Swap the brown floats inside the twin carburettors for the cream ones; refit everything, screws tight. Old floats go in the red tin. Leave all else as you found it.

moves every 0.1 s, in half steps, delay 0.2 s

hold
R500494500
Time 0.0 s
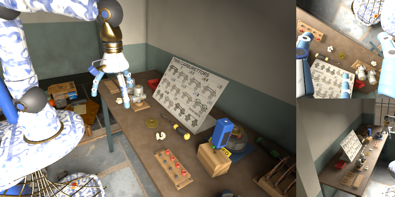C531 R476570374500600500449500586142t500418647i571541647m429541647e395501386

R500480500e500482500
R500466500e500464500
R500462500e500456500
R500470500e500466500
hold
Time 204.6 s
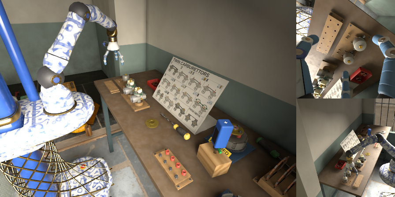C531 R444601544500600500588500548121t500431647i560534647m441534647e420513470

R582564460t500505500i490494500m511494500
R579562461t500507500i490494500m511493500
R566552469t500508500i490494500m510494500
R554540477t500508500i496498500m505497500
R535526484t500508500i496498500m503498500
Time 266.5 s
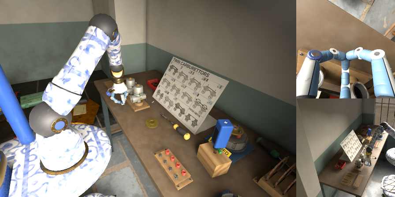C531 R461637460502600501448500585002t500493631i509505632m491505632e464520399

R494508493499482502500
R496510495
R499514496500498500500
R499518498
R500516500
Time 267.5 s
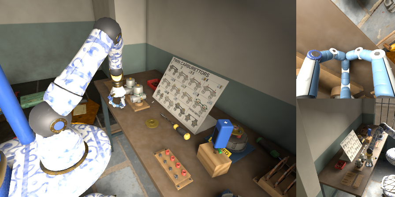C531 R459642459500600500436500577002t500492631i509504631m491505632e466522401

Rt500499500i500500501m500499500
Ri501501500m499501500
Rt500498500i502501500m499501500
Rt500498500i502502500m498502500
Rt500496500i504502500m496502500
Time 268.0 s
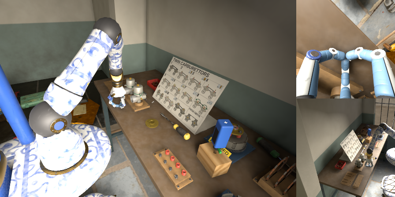C531 R459642459500600500436500577005t500491631i510505631m490505631e466523401

Rt500488501i508505501m490506501
Rt500486501i508505501m489507501
Rt500487502i507505502m490506502
Rt500491502i505504502m493504502
R500500500500506500500i504503502m496503502
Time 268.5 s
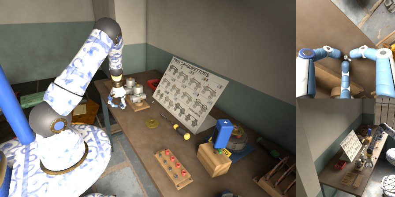C531 R459642458500600500436500577028t500477632i518510631m481511631e466523401

R500500500500514500500t500501501i500500501m500500501
R500500500500520500500t500506499i497498499m503498499
R500500500500522500500t500512496i490494495m510494495
R500498500500526500500t500514492i484491489m516491489
R500494500500534500500t500511494m514492491
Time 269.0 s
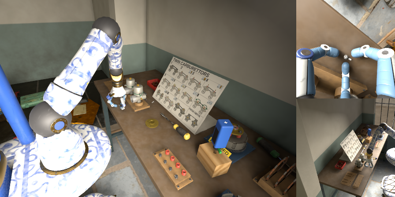C531 R459642458500600500447501585024t500480631i516509631m482510631e465522401

R500494500502548499500t500494504i507504505m495503505
R500494500502562499500
R500492500500570500500
R498490501500574500500
R498490501500574500500m498501501
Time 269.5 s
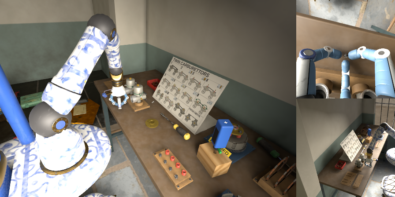C531 R459641458500600500493500600023t500480632i517509632m484509632e460519401

R499492498500574500500
R500492500500574500500
R500492500502574499500
R500492500502574499500
R499492498500574500500
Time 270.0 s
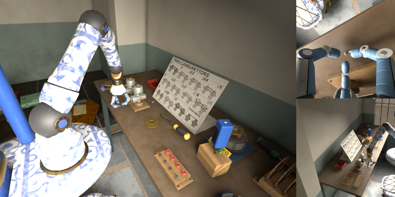C531 R459638459500600500560500580026t500479633i518510632m482510633e453517402

R500490500500574500500
R500490500500574500500
R500492500500570500500
R499494498500560500500
R499496498500544500500
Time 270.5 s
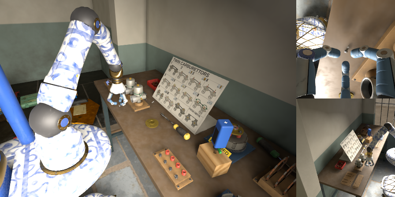C531 R459636458500600500597500523026t500479633i518510632m482510633e447515403

R500496500500530500500
R500498500500516500500
hold
hold
R503510497500506500500
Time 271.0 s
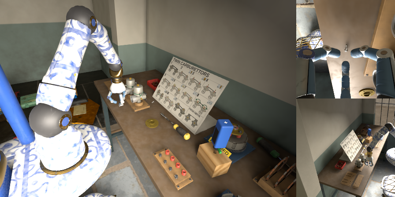C531 R459636458500600500600500497026t500479633i518510632m482510633e445514403

R505522495500514500500
R503524497500512500500
R501520498500506500500
R501516498
R502516499
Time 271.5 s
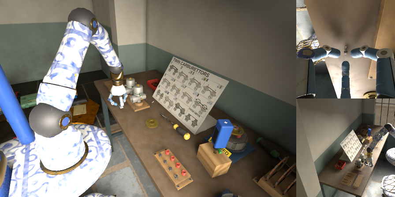C531 R460640457500600499599500490026t500479633i518510632m482510633e445516405

R500510500
hold
hold
Rt500505500i496498500m504498500
hold
Rt500505500m504498500
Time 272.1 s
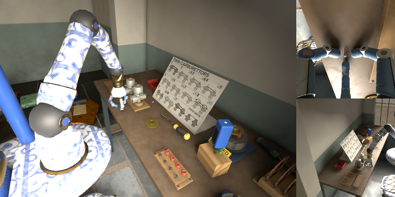C531 R460642457500600500599500490024t500480632i517510632m483510632e445517406

Rt500504500i496498500m504498500
Rm504498500
Rt500503501i496498501m504498501
Rt500504501i496498501m504498501
Rt500504500i496498500m504497500
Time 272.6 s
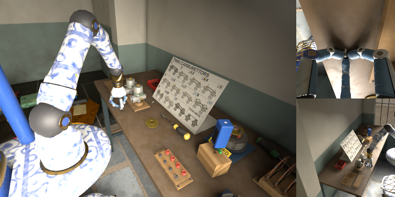C531 R460642457500600500599500490011t500487632i512507632m489507632e445517406

R500502500500502500500t500499500i501500500m504497500
Rm504497500
Rt500500499i500499500
Rt500504498i496497498m501499498
Rt500506497i493496496m502499496
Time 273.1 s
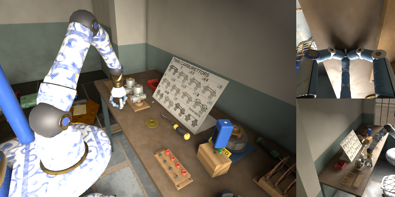C531 R460642457500600500599500489005t500488632i511507633m494503633e445517406

Rt500505498m503498496
R501498498i495496497
R502492499t500503499i496495497m502499499
R500484500
R500476500
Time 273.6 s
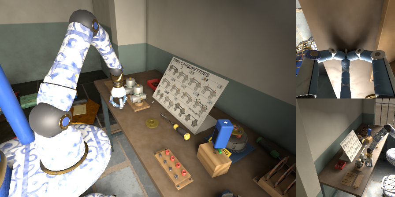C531 R460641457500600500599500489002t500490632i509507632m495503630e445517406

R499472498
R500472500
R500480500
hold
R500498500
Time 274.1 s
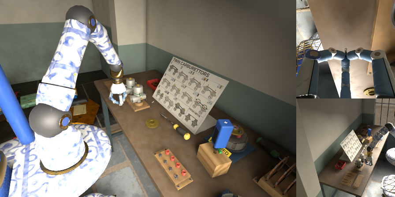C531 R460635457500600500599500489002t500490632i509506633m495503630e444514402

hold
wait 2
Re485500504
Ri495496496m501499500e469500509
Re465502510
R498486501
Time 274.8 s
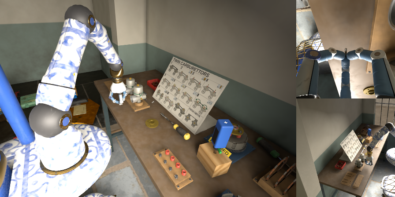C531 R460635457500600500599500489002t500490632i509506633m495503630e441514403

R500466500
R501442502
R501422504502498499500
R501430504509482495500
R501456504518464491500
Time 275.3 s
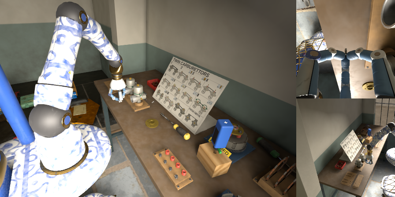C531 R460626458500600500599500489002t500490632i509506632m495503631e437509398

R502472506523454487500
R502474506525452487500
R502474506526452482500
R502474508526452480500
R503476510525452477500
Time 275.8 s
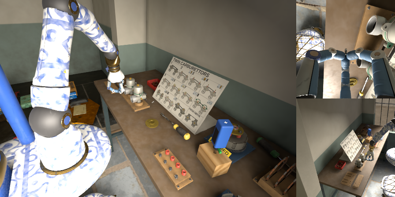C531 R461614460506598521596489524002t500490632i509506632m495503631e436501385

R505476509524454475500
R502476508522456473500
R500476508521456469500
R503476510522458467500
R503476510521460465500
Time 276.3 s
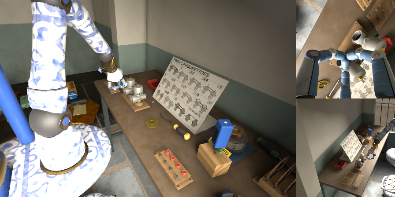C531 R461607463514588546571459557002t500490632i509506632m495503631e436497375

R503476510521460463500
R501480510518462462500t500504497i494497495m502500499
R501482510518466460500
R501484510519468457500e484500509
R501488512517470456500
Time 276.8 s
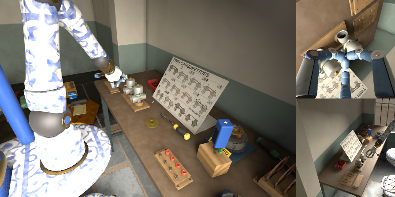C531 R462601467519571568527430566002t500490632i509507632m495503631e430496372

R499490513514474454500
R496492516504490453500
R493494521490512455500
R487500522484524457500
R484504525481528455500
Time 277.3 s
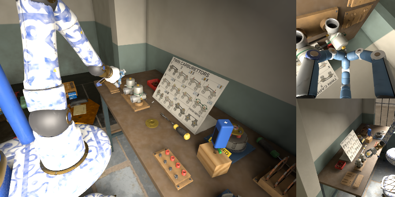C531 R462597471532554578483422560002t500490632i509507632m494504632e423498377

R484510525483528453500e372558554
R482512526485528452500e377576557
R486516525485528454500e396582558
R489518522486526458500
R495520518491518469500t500503498i495496496m503498498
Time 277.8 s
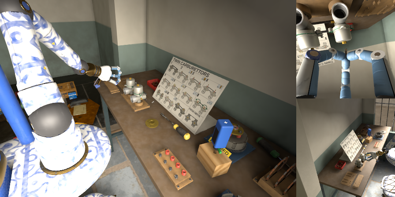C531 R460598476571541557470444577002t500490632i509507632m494504632e393513391

R502520516495510483500
R511522516498504492500
R517524516
R520524513
R522524511500500500500
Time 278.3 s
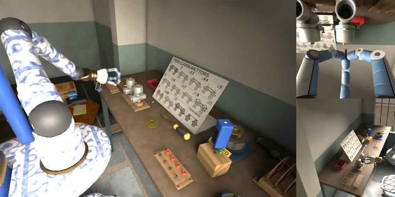C531 R461603481584529545470455584002t500490632i509507632m495504632e386526401

R522524511
R520522511
R515516508
R505506503
hold
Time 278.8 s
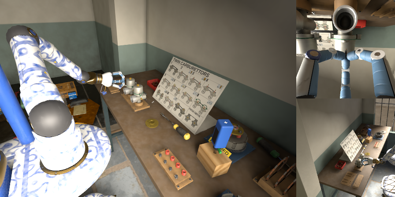C531 R467609484585528545470455584002t500490632i509507632m495504632e387532407

hold
hold
R504502499499500504500
R505502496500500508500
R505504496500500508500
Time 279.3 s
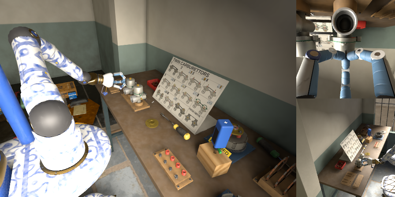C531 R467610484584530545470455584002t500490632i509507632m495504632e387531407

R504502499500500506500
R502502499499500504500
hold
hold
hold
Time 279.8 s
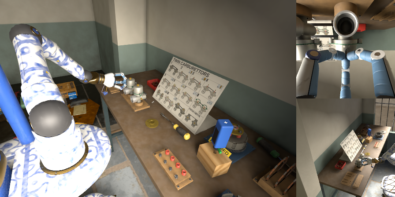C531 R468611483582534545473454584002t500490632i509507632m495504632e389529406

R501500502
R501502502
R500504500i495497496m503497497e494508502
R500504500e494508502
R500502500e496504501
R502502499
R500504500
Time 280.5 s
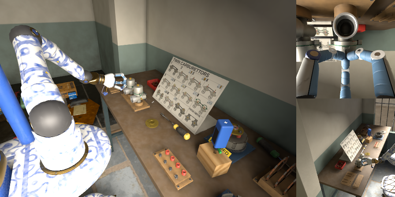C531 R468612484582534545473454584002t500490632i509507632m494503631e388531407

R500504500
hold
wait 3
R499502498
hold
hold
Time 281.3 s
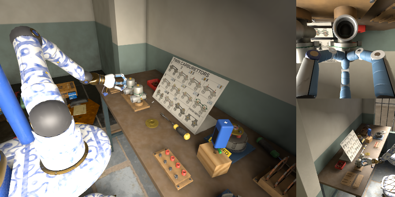C531 R468613484582534545473454584002t500490632i509507632m494503631e388531407

hold
Rt500501499i498498498m502499499
Rt500501500i499500500m501500500
Rt500499500i501501500m499501500
Rt500498500i502501500m498501500
Rt500497500i503501500m497501500
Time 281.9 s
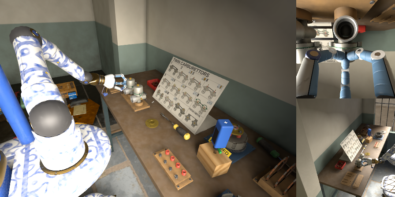C531 R468613483582534545473454584003t500490632i509508632m494503632e388531407

Rt500494500i505502500m492504500
Ri504501500m493505500
Rm495504501
hold
Rm499501501
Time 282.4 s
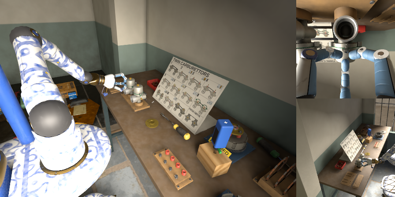C531 R468613483582534545473454584016t500483632i514509632m486508632e388531407

R498498499
R492498494
R485496492
R485494492
R483486490
R480472487
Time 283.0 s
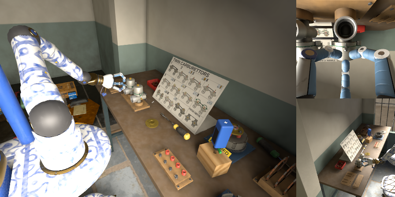C531 R466612482582534545473454584018t500483632i514509632m486508633e387530405

R479462485501500502500
R483460482
R488462480505494511500
R497468480509486526500
R504472478515478539500
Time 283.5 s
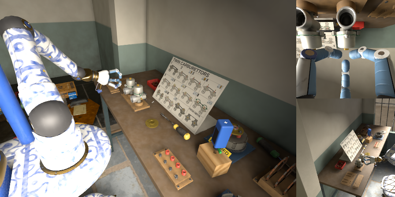C531 R461603478580536548473451583018t500483632i514509632m486508633e389520397

R511476474517474547500
R515478471518474549500
R518478476519474547500
R517478485521474544500
R517480493516476543500
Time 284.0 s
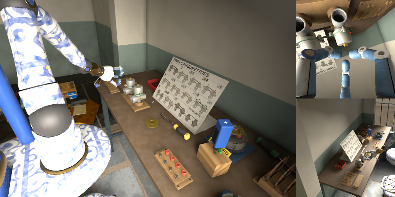C531 R462597472547554570481429568018t500483632i514509632m486508633e415500381

R516482500507484540500
R514486506492496531500
R511490509480506524500
R510492512474510520500
R512492513472512518500
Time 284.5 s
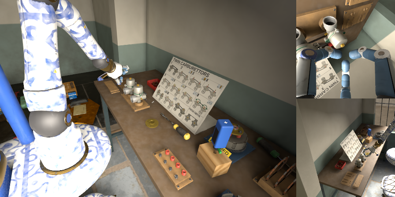C531 R465594473522565573500425566018t500483632i514509632m486508633e432496372

R515492517470514521500
R512494520469514521500
R511496526463516525500
R515496531458522526500
R518496534453524526500
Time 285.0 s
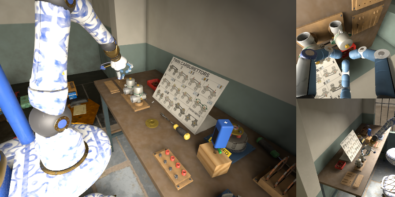C531 R468593477515587548523450583018t500483632i514509632m486508633e443499378

R518496536453526524500
R517496533457524518500
R516496527464520514500
R509498518475514509500
R507500510485508504500
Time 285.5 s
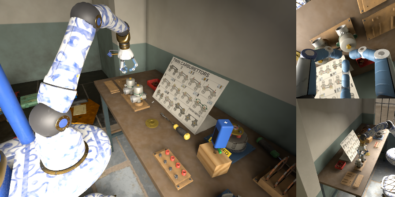C531 R472592485502600507548493587018t500483632i514509632m486508633e452516402

R503498503492504502500
hold
hold
hold
Rt500495505i505502505m495503505
R500500500t500480513i520511514m480511514
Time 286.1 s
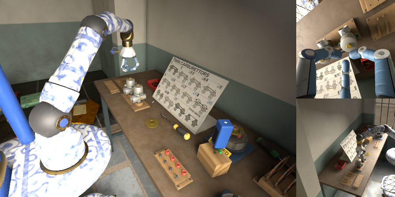C531 R473592486500600500552500585018t500483632i514509632m486508633e453521407

Rt500457516i541523516m460523516
Rt500448510i549528509m452528509
Rt500460502i535520501m465520501
Rt500476497i520511496m480512496
hold
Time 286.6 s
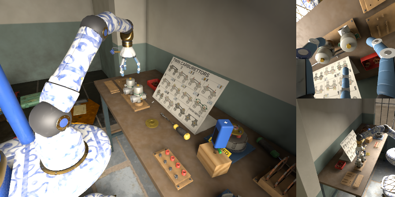C531 R473592486500600500552500585129t500429649i563537649m437536650e453521407

hold
R501504502t500502500i499500500m500500499
R503510503t500511500i494496500m506496500
R503514503t500513500i490494500m510494500
R502512501t500510500i491495500m510494500
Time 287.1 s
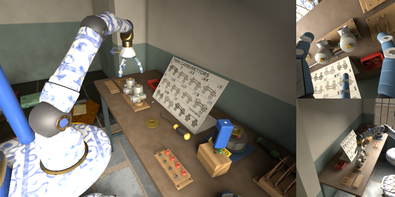C531 R473593486500600500552500585140t500423647i568539647m432540647e453522408

R502512501t500506499i491495499m509494499
R503514503t500504500i491495500m509494500
R503514503t500504500i490494500m510494500
R503512503t500506500i490494500m511494500
R503510503t500507500i490494500m510494500
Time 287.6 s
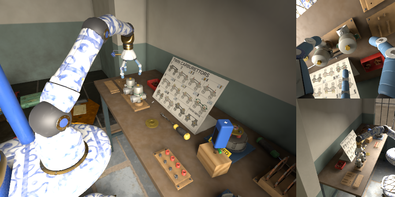C531 R474597487500600500552500585108t500436647i553530647m448530647e454524409

R503512503t500508500i490495500m509495500
R503512503t500508500i496498500m504498500
R502512501t500508500i496498500m503498500
Rt500508500m502499500
R502502499t500501499i494496499m507496499
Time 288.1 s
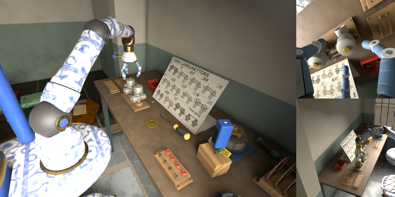C531 R475601488500600500552500585083t500448647i542524647m458524647e454525410

Rt500512498i481489495m519489495
Rt500501500i499499500m501500500
R500502500t500501500i506503501m494504501
R500516500500502500500i510506502
R501530502500504500500
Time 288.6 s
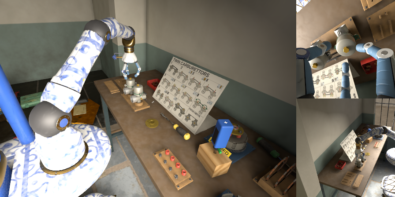C531 R475601488500600500552500585068t500454646i535520646m465520646e454525410

R501536502
R500536500
R500532500
R500526500
R500516500
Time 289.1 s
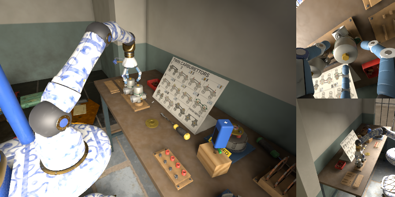C531 R475610488500600500553500585076t500454646i540523646m461523646e455528412

hold
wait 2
Rt500505500i495497500m505497500
Rt500511500i490494500m509494500
Rt500512500i490494500m510494500
Ri494497500m506497500
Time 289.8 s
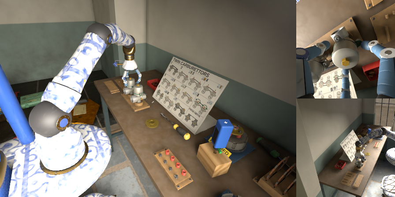C531 R475612488500600500553500585071t500456646i537522647m463522646e455528412

Rt500508498i489493497m512494497
Rt500520493i473484488m527485488
Rt500532485i461477475m539477475
Ri461478475
R499496498t500530486i463480478m536479478
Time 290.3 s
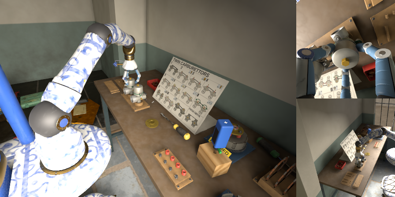C531 R475612488500600500553500585050t500466646i529516646m472517646e455528412

R499494498t500529487i465481479m535479479
R500488500t500528488i465480480m534479480
R500476500i466480480
R500466500t500527488
R500460500500498500500
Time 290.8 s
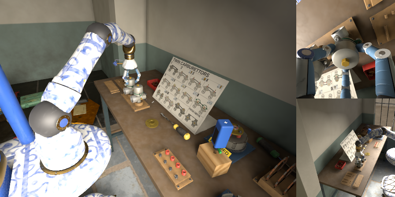C531 R475610488500600500553500585050t500467645i528516646m471517646e455527412

R499468498500488500500
R500482500500472500500
R500494500500458500500
R500496500500452500500
R500496500500448500500
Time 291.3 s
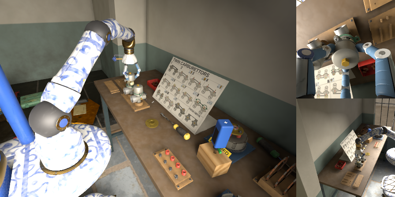C531 R475603488500600500536500593050t500467645i528516646m471517646e455526410

R500496500499446498500t500527489i466481481m533479481
R500498500498446501500
R499498498498448501500
R500498500500448500500
R500498500500446500500
